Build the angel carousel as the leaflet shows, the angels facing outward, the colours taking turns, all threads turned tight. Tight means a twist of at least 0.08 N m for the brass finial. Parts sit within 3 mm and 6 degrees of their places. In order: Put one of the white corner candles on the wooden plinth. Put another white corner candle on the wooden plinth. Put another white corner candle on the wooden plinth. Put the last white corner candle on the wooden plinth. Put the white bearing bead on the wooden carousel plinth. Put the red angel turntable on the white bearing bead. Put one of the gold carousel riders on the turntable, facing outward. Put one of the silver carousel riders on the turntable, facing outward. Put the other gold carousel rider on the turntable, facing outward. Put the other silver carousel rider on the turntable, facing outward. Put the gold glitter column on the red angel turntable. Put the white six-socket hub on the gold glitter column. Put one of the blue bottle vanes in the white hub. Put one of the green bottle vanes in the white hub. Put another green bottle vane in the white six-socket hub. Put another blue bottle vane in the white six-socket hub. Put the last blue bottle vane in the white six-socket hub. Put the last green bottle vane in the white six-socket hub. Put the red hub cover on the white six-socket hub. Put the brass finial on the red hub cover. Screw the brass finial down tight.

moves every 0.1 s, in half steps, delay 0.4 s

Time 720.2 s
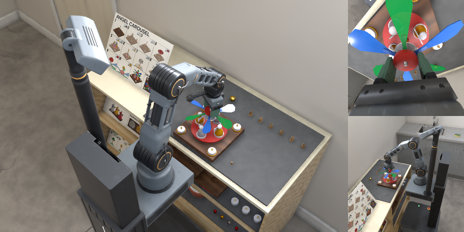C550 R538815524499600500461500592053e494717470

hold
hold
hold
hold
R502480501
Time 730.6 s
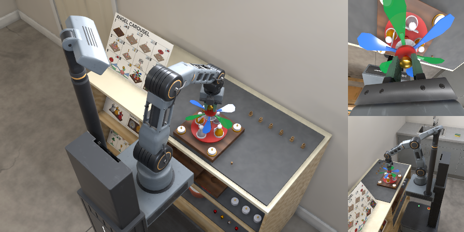C550 R538810523500600500595500469027e492716468

hold
hold
hold
R500500500500500500510
R500500500500500500506
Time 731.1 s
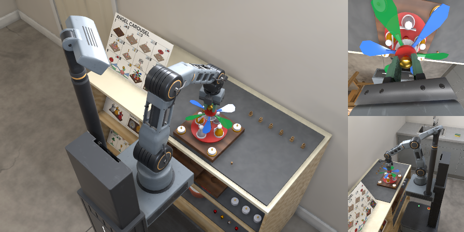C550 R537810523500600500591500459027e492716468

hold
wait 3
R502500501500480500500
R501500503500436500500
R501502503500396500500
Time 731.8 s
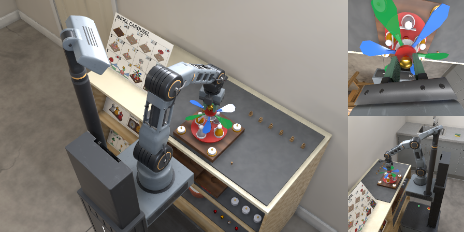C550 R537810523500600500591500459033e492716467

R499502502502380501500
R500500500502378501500
R501498498500378500500
R500500500500376500500
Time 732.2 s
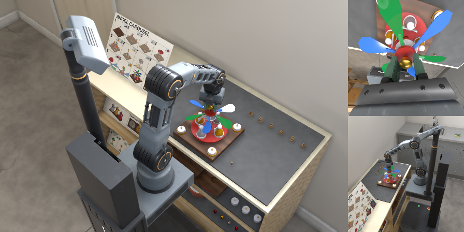C550 R538810524500600500597500477033e492716468

R500500500500376500500
R500500500500378500500
R500500500499378502500
R500500500499376502500
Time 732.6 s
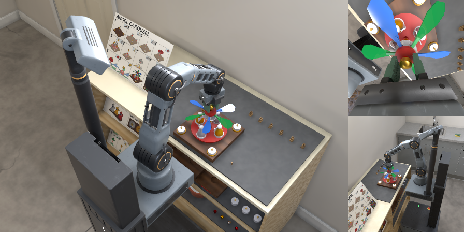C550 R538810524500600500580500560033e492716468

R500500500500376500500
R500500500500378500500
R500500500500378500500
R502500501500378500500
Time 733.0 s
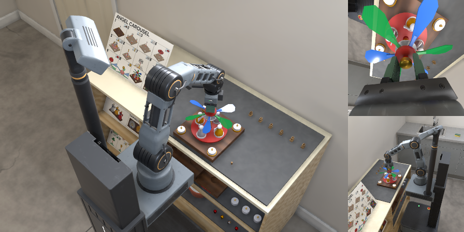C550 R538810524500600500505500600033e492716468

R500500500500376500500
R500500500500376500500
R500500500499378502500
R501500498500378500500
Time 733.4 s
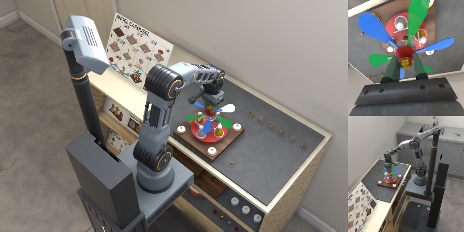C550 R538810524500600500426500567033e492716468

R500500500500378500500
R500500500500376500500
R500500500500376500500
R500500500500378500500
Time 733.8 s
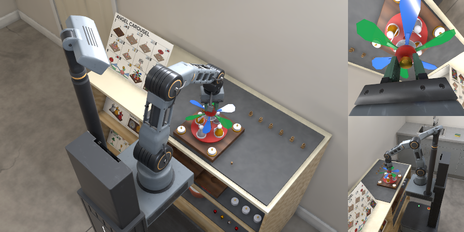C550 R538810524500600500401500485033e492716468

R500500500500378500500
R500500500500376500500
R500500500500376500500
R500500500500396500491
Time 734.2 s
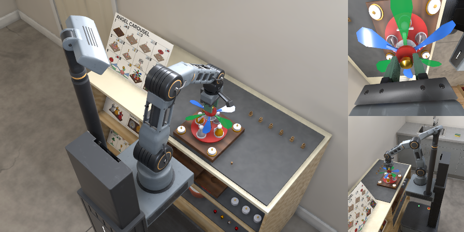C550 R538810524500600500450500414033e492716468

R500500500500442500500
hold
R500498500500498500500
hold
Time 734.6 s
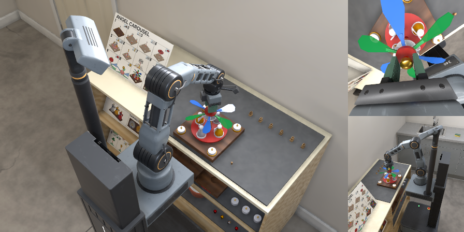C550 R538810524500600501535500406033e492716468

hold
hold
hold
R500500500500546500500
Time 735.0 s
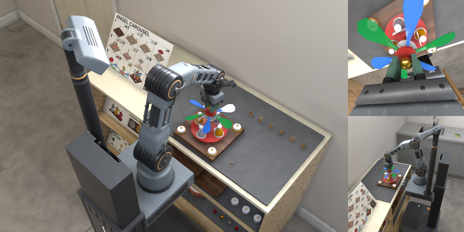C550 R538810524500600500558500418027e492716468

R500500500500592500500
R500500500500614500500
R499500502500614500500
R499500502500614500500
R499500502500614500500
R499500502500614500500
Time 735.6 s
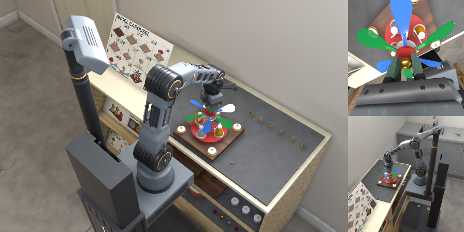C550 R538810524500600500530500405027e492716468

R499500502500614500500
R499500502500614500500
R499500502500614500500
R501500503500614500500
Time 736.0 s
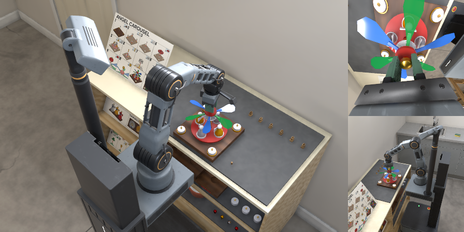C550 R538810524500600500450500413027e492716468

R501500503501614498500
R501500503501614498500
R501500503501614498500
R501500503500614500500
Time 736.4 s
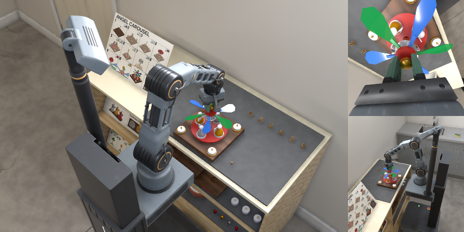C550 R538810523500600500403500477027e492716468

R501500503500614500500
R501500503501614498500
R501500503501614498500
R501500503501614498500
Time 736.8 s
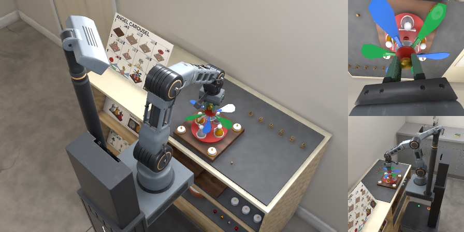C550 R537810523500600500417500556027e492716468

R502500501500614500500
R502500501500614500500
R502500501498614499500
R502500501498614499500
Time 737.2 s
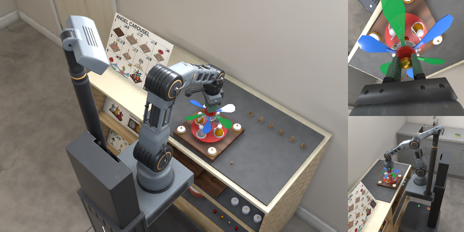C550 R537810524500600500484500599027e492716468

R502500501500614500500
R502500501501616498500
R502500501501616498500
R500500500500614500500
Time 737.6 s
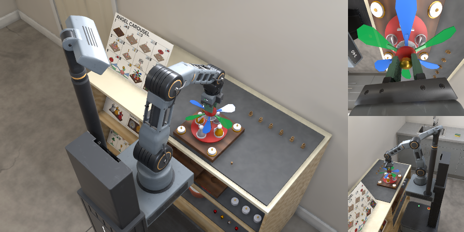C550 R537810524499600500561500579027e492716468

R500500500500606500500
R500500500500568500500
R500500500500526500500
hold
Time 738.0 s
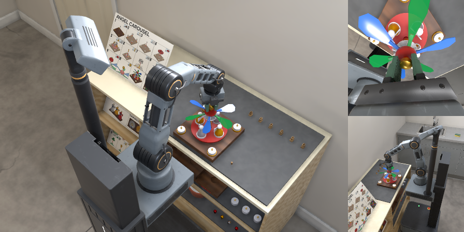C550 R538810524500600500600500508027e492716468

hold
R500500500500500500510
R500500500500500500506
hold
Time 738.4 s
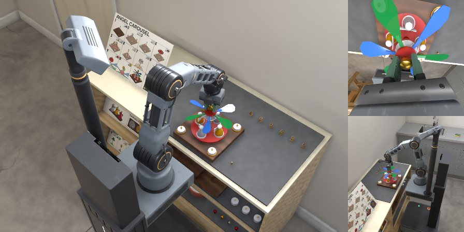C550 R538810524500600501591501459027e492716468

hold
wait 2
R500500500500492500500
R500500500500452500500
R500500500500406500500
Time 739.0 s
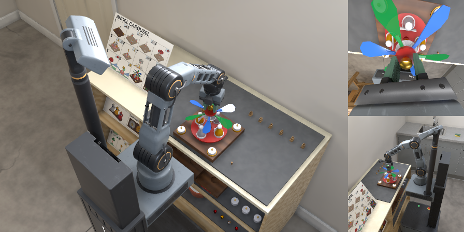C550 R538810524500600501591501459033e492716468

R500500500500382500500
R500500500500378500500
R500500500500378500500
R500500500500378500500
